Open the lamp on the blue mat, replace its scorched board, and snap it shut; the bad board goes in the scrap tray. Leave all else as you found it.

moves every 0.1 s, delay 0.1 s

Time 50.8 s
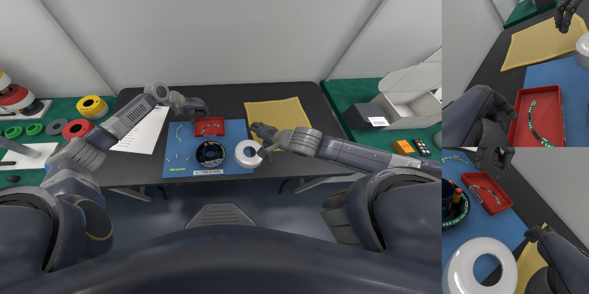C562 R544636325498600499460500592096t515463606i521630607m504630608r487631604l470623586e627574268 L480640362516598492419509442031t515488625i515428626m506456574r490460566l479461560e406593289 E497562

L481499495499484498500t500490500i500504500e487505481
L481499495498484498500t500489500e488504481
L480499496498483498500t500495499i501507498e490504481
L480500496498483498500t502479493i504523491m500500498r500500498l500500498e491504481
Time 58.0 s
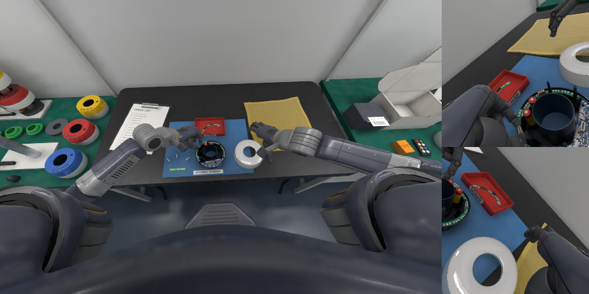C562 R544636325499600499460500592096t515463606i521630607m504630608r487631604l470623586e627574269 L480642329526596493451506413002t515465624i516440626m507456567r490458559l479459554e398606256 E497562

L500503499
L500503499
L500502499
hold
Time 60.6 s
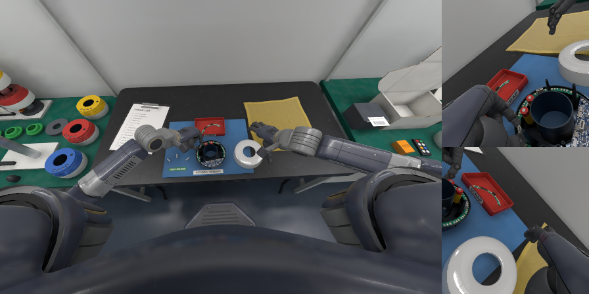C562 R544636325499600499460500592096t515463606i521630607m504630608r487631604l470623586e627574269 L480644329526596493451506413001t516464624i515439626m507456565r490458558l478459553e398607256 E497562

R496503498 L500501499t502486495i503514495m500500502
R491507496 L500503499i502514495m500500501
R485514494 Lt500496499i500504499m500500499l500500499
R482519493 Lt500502500i499498500r500500499
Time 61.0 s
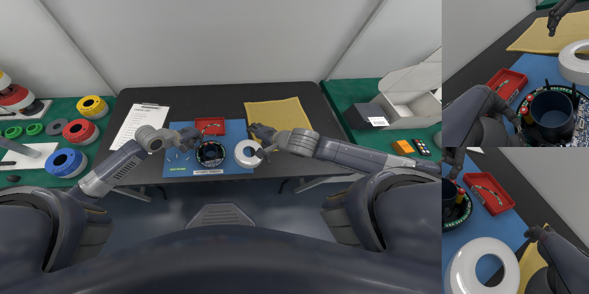C562 R542638324498600499460500592096t515463606i521630607m504630608r487631604l470623586e626576270 L480644329526596493451506413000t516463624i516440625m506456568r490459560l479459554e398607255 E497562

R484521494 Lt500503500i500497500
R489520496 Lt500504500i500496500
R493516497 L499496500
R496512498t500504504i500495504m500496504r500496504l502495505 L499491500t500503501i500499500
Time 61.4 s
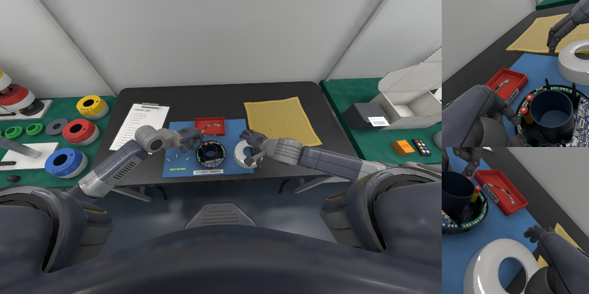C562 R536647322499600499460500592096t515463606i521630607m504630608r487631604l470623586e621587272 L480644329526596493451506413003t516465624i516437625m507456567r490459559l479459553e398607255 E497562

R498507498t500511509i500487510m500488510r500488510l502488511 L498486501t500503501m500500501r500500501l500500501
Rt500512509i500488510l502488511 L495483501i500501500m500501503r500501503l500500503e493491507
Rt500510507i500488509m500488509r500488509l500489508 L489478503499499497500t499501500m500501505r500502503
R501500499t500509506i500497501m500498500r500496503l499503497 L484476505497498494500t499501500m500500505r500502503l500500503
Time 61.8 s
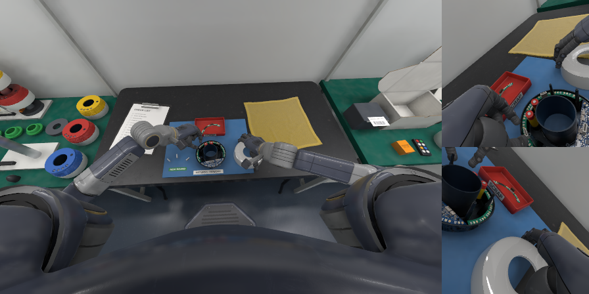C562 R534650322498600500460500592096t515471613i521622614m504622616r487621612l472611598e620590271 L479639329526596493451506413008t516469625i516436625m507456568r490459560l478460554e397605257 E497562

Rt500518507i499488503m500494500 L481485503495497491500m500500504r500501503
Rt502537511i499479506m500489501r500494502 L481496501493496488500l500500502
Rt502543510i499474507m500485503r500492503 L481501501493495486500m500500502
Rt502541509i499470509m500480506r501492503l500502498 L480502501493495485500r500499502l501501502
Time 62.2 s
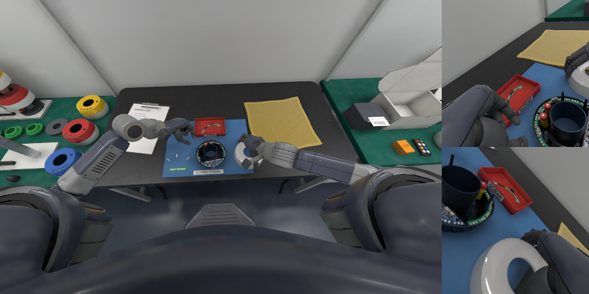C562 R535650322498600500460499592096t516479618i522618615m504620616r487618615l472610598e620590271 L472632331539591487456506410008t515469625i516436626m507457573r490461564l478460558e394602253 E497562

Rt501545506i498468509m500479506r501492503l500498501 L480502501493495485500
L480502501492495486500
Rt499544505 L481503500492495486500
Ri498467508m501479504r502492503 L481503500493495486500e506506490
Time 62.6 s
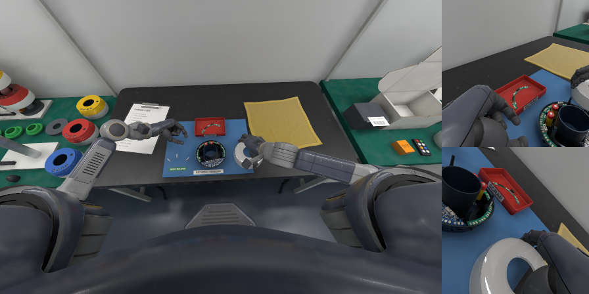C562 R535649322498600500460499592096t518483620i522618616m504619618r487617615l473607600e621589271 L463633331559579482465505407008t515469625i516436626m507457574r490460566l479461559e396606245 E497562

L482502500493495486500
Rt497543505m501479504 L483502500494496488500
L488502500495497491500
L493501500497498494500
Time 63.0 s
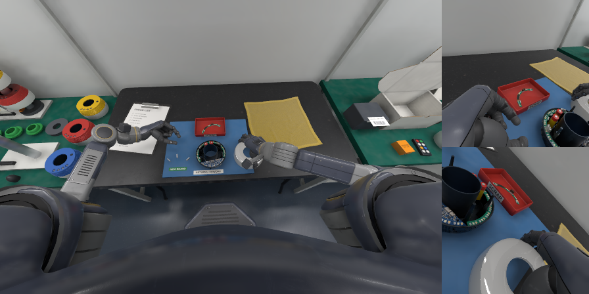C562 R535649322498600500460499592096t518481619i522617617m504618618r487616616l473606601e621589271 L456633331575562480473502404008t515469625i516436626m507457574r490460566l479461559e399609240 E497562

L497500500
Rt496544506
L500500499
L500500499500500500500
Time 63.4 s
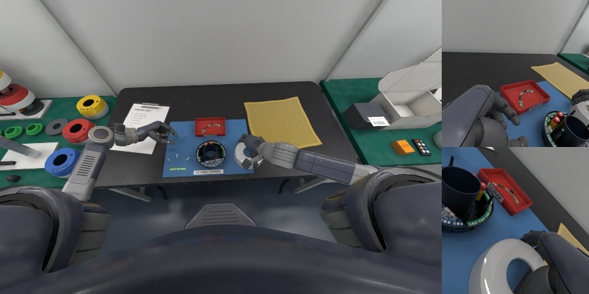C562 R535649322498600501460499592096t516480619i522617617m504618618r487616616l473606601e621590271 L454634332579558479474501403008t515469625i516436626m507457574r490460566l479461559e400610240 E497562

R501501499
R501499499
R501496499t496543506m502480504r503493503
R501489499
R500479499e503488509
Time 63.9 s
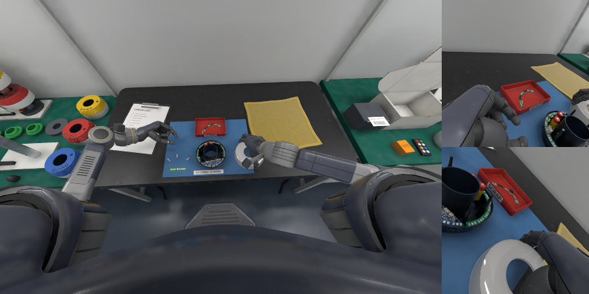C562 R535648322498600500460500592096t515480619i522616618m504617618r487615617l473606601e621589271 L454634332579557479474501403008t515469625i516436626m507457574r490460566l479461559e400610240 E497562

R499466499i498470507r502492503e504481513
R496456499500498500500
R487460499500493500500
R477470499500487500500
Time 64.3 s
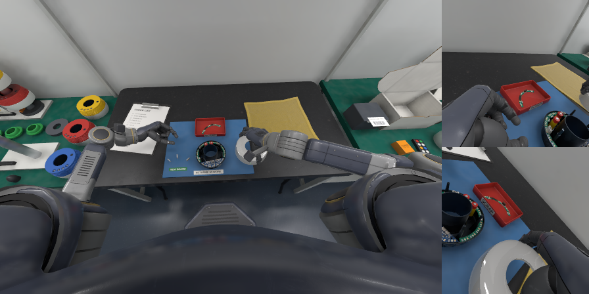C562 R533633322498600500458500591096t514479618i522615618m505616619r488615617l473606601e622582276 L454634332579557479474501403008t515469625i516436626m507457574r490460566l479461559e400610240 E497562

R471483499500484500500
R469495499500483500500
R468499498500482500500t500544507i497472506e485494529
R468500498500482500500e482491530
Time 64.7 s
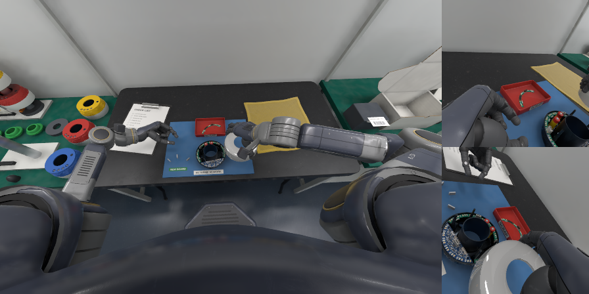C562 R521627321499600499437500578096t514478618i523614619m505616619r488614617l473606601e617577289 L454634332579557479474501403008t515469625i516436626m507457574r490460566l479461559e400610240 E497562

R468500498500482501500e481492527
R468499498500483501500
R469499499500483500500
R468500499500482500500
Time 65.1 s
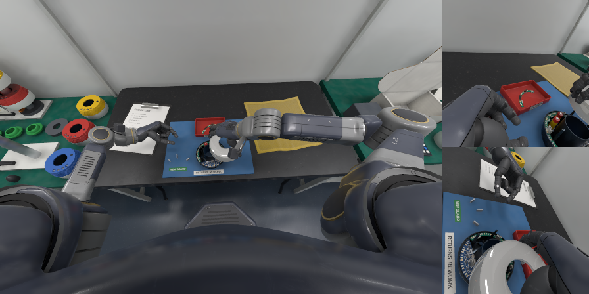C562 R506627320500600498418501558096t514478618i522614618m505616619r488614617l473606601e608573302 L454634331579557479474501403008t515469625i516436626m507457574r490460566l479461559e400610240 E497562

R469500498501483501500t501544507
R471499498501484501500e477493519
R478499499500488501500
R486499499500492501500
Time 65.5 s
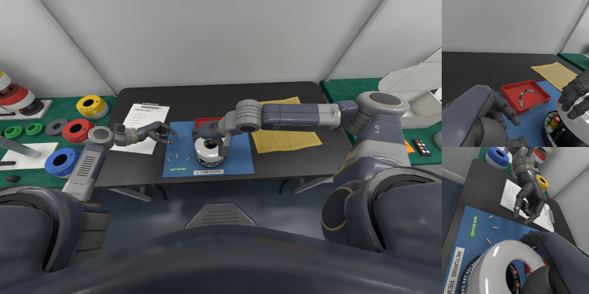C562 R493627320500600499406500535096t516478618i522614618m505616619r488614617l473607601e597571311 L454634331579557479474501403008t515469625i516436626m507457574r490460566l479461559e400610240 E497562

hold
R500499499
hold
R501499499500500500500
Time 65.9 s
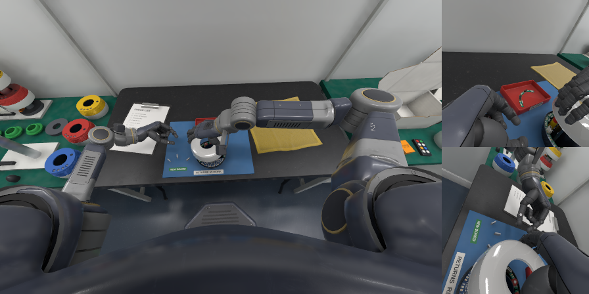C562 R491627320499600498405500531096t516478618i522614619m505616619r488614618l473607601e594570313 L454634331579557479474501403008t515469625i516436626m507457574r490460566l479461559e400610240 E497562

hold
R500500499
R501501499
R504504498500500501500
R506508498500500502500
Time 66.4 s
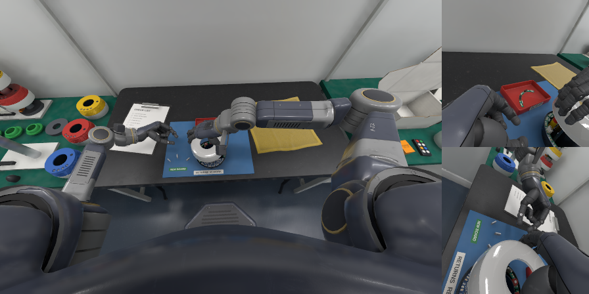C562 R491627320499600498405500531096t516478618i522614619m505615619r488614618l473607600e594570313 L454634331579557479474501403008t515469625i516436626m507457574r490460566l479461559e401610240 E497562

R506513497500500503500
R505517497
R503518498500500501500
R502517499
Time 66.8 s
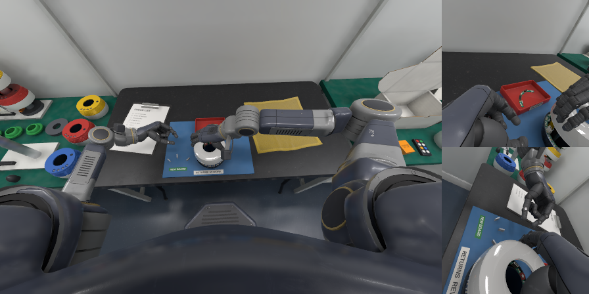C562 R493634319496600498405497531096t516478618i522614619m505616619r488614618l473607600e597575310 L454634331579557479474501403008t515469625i516436626m507457574r490460566l479461559e400610240 E497562

R501515500i496472506m500482504r502494502
R500511499e499503500
R500505499
R501501499
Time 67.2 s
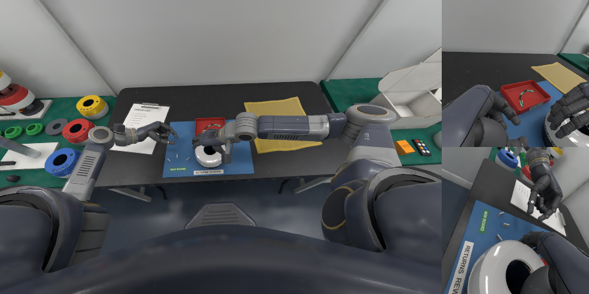C562 R493640319496600498405497531096t516478618i521614619m504615620r488613618l473607600e597578309 L454634331579557479474501403008t515469625i516436626m507457574r490460566l479461559e400610240 E497562

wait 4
Rt498544507m502481503
R501499500
hold
hold
hold
R500501498
R500502498
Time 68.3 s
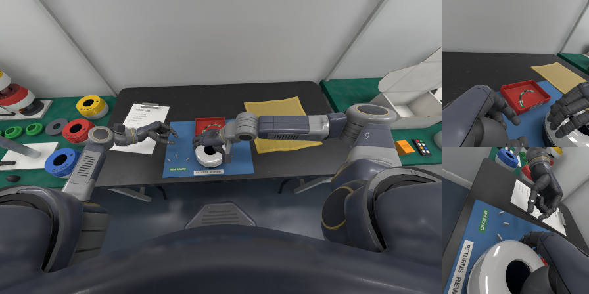C562 R493640320496600498405497531096t516478618i521614619m504615620r488613618l473608600e598578309 L454634331579557479474501403008t515469625i516436626m507457574r490460566l479461559e400610240 E497562

R500503498500500501500
R500503499
R501504499t497544507r502495501
R501505499
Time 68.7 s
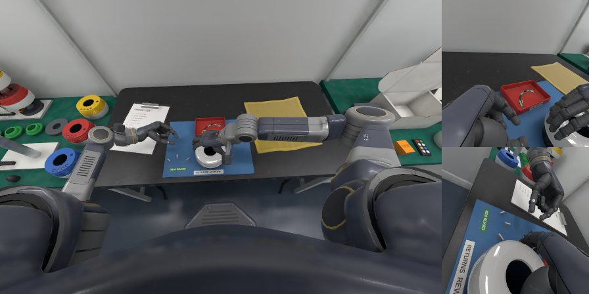C562 R493641319495600498405496531096t516478618i521614619m504615620r488613618l473608600e598579308 L454634331579557479474501403008t515469625i516436626m507457574r490460566l479461559e400610240 E497562

R501507499
R501509500
R501511500i498472506r502496501
R501512499t503552507i499473506m500485502r500494502
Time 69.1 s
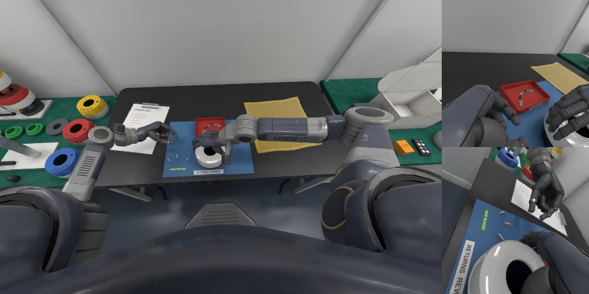C562 R492641320495600498405495531096t516477618i521614619m504615620r488613617l473608600e597580309 L454634332579557479474501403008t515469625i516436626m507457574r490460566l479461559e400610240 E497562

R501513499
R502514499
hold
R502513499
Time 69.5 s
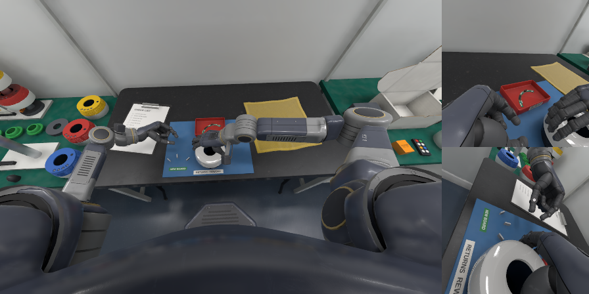C562 R492642320495600498405496531096t516477618i522614619m504615619r487613617l473608600e597580309 L454634332579557479474501403008t515469625i516436626m507457574r490460566l479461559e400610241 E497562

R502509499
R502504499
R501500499
R501497499
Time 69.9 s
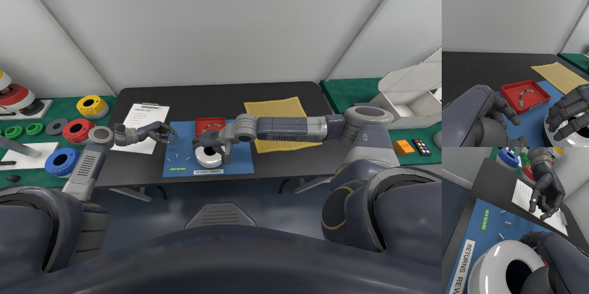C562 R493641320496600498405496530096t517477618i522614619m504615619r487613617l473608600e597579309 L454634332579557479474501403008t515469625i516436626m507457574r490460566l479461559e400610240 E497562

R501494499
R501491498
R501492498
R500494499
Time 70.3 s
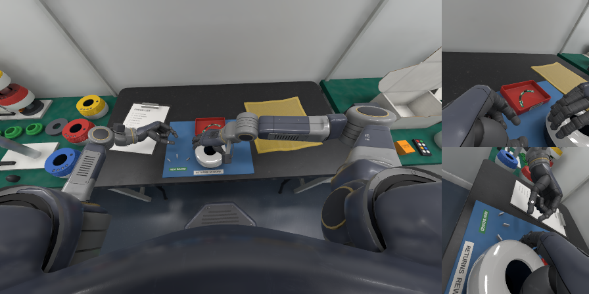C562 R493639319495600498405496531096t518478618i522614619m504615619r487613618l473608600e598579308 L454633331579557479474501403008t515469625i516436626m507457574r490460566l479461559e400610240 E497562

Rt499552506
R500498499
hold
R501499499t498551506i499472506r502494502
hold
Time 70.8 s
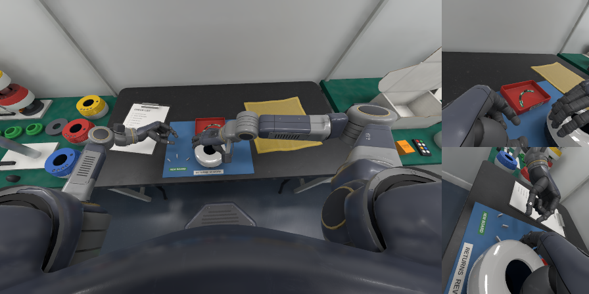C562 R493638319495600498405496531096t518478619i522614619m504616619r487613618l473608600e598578309 L454634331579557479474501403008t515469625i516436626m507457574r490460566l479461559e400610240 E497562

hold
hold
R501500499t497551506m501484503
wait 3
R502499502500502500500
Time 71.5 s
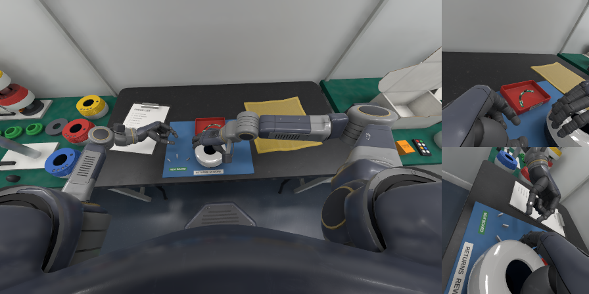C562 R493638319495600498405496531096t516478618i522614619m504616619r487614617l473608600e598578308 L454634331579557479474501403008t515469625i516436626m507457574r490460566l479461559e400610240 E497562

R505499504500505500500
R507499506500507500500
R508499508500508500500
R507499508500508500500e504502496
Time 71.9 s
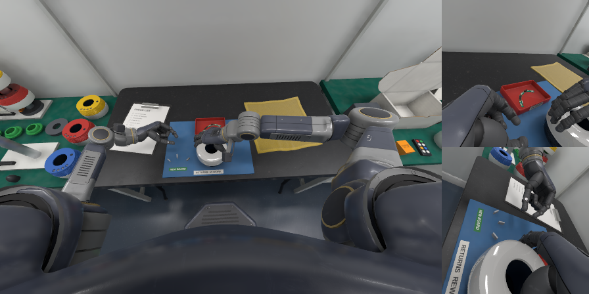C562 R495638321495600498407496537096t516478618i522614619m504616619r487614617l473608600e599579307 L454634331579557479474501403008t515469625i516436626m507457574r490460566l479461559e400610240 E497562

R507500507500507500500e503502496
R505504504501505500500e503504496
R502507501
R501507500
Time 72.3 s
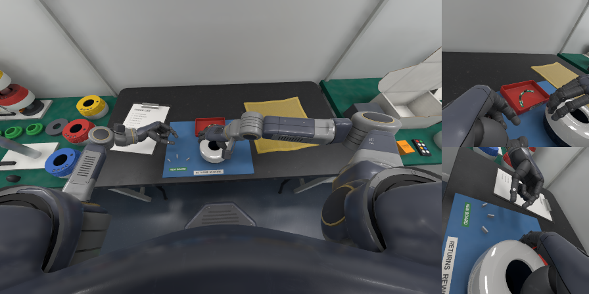C562 R497639324495600499411496546096t516478618i522614619m504616619r487614617l473608600e601581305 L454634331579557479474501403008t515469625i516436626m507457574r490460566l479461559e401610240 E497562

R501505500
R500502499500500500500
hold
Rt500550506
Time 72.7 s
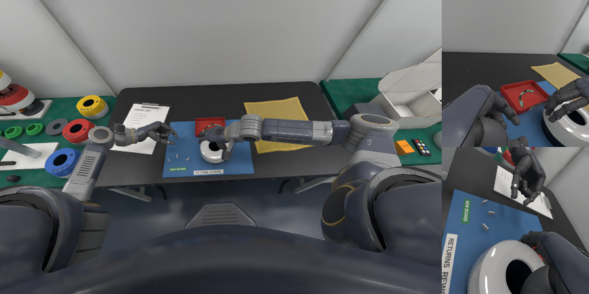C562 R497641325495600499412496547096t516478618i522614619m504616619r487614617l473608600e601582305 L454634331579557479474501403008t515469625i516436626m507457574r490460566l479461559e400610240 E497562

hold
R501501499t504542508i499479506m501488503r501495502 L500499499t500504500i499497500
Rt499512504i499493502m500496501r500498501l500501500 L498497500t500509500i499492500
Rt500499499i500501499m500501499r500501499 L496494500t500503500i499497500
R500501498t499498498i500502498m500502498r500502498l500502498 L494492501t500509500i500491500
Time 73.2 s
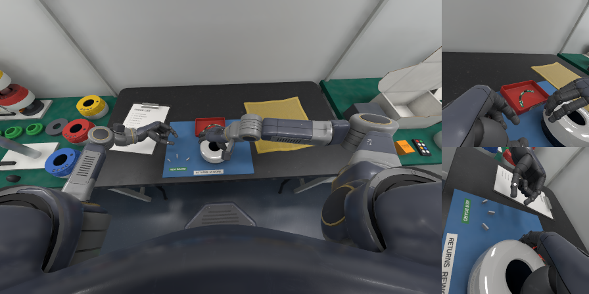C562 R497641325495600499412497546096t517478618i522615618m504617619r487614617l473608600e601582305 L454633332579557479474501403013t515473625i515433626m507457574r490460566l479461559e400610240 E497562

Rt496498498i500503498m500503497r500503497l500504497 L493491501t500502500i500498500
Rt499497497i500503497m500504497r500504497l500505497 L493491501t500510500i500490500
Rt499490491i499511491m500511491r500512491l498514487 L493491501t500502500i500499500
R500494500t499487486i499511492m500510492r501513490l498512488 L494492501t500509500i500491500
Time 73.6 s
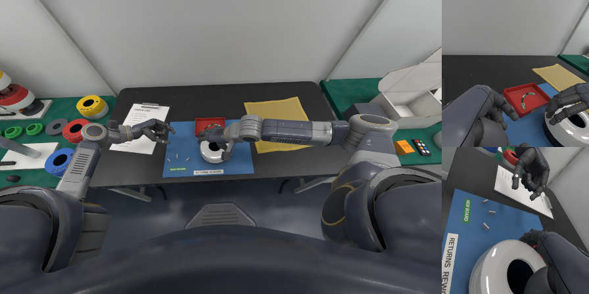C562 R497642325495600499412496547096t515474616i522618616m504620616r487617614l472612597e601583305 L450630332579557479474501403023t515479625i515427626m507457574r490460566l479461559e399608241 E497562

R501486500t500491491 L495494501t500515500i500485500
R503475500t500497497l499504494 L497496500t500523500i500477500
R506466502i500501499 Lt500524498i500476498
R513463507
